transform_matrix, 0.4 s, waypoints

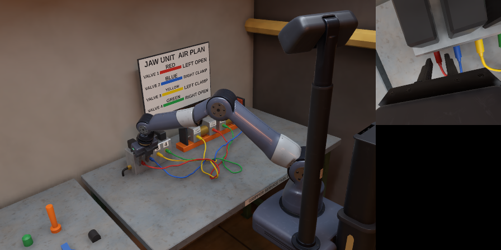R 673 311 74, 35 0 -94, 0 -100 0, 32. Base. Camera -504 933 868, 72 -54 -43, -63 -78 -7
matrix: 0.938 0.003 0.347 0.673 0.004 -1.000 0.000 0.311 0.347 0.001 -0.938 0.074; gripper: 0.032
base: 0.000 0.000 0.000

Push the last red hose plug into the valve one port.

matrix: 0.938 0.003 0.346 0.602 0.004 -1.000 0.000 0.311 0.346 0.002 -0.938 0.146
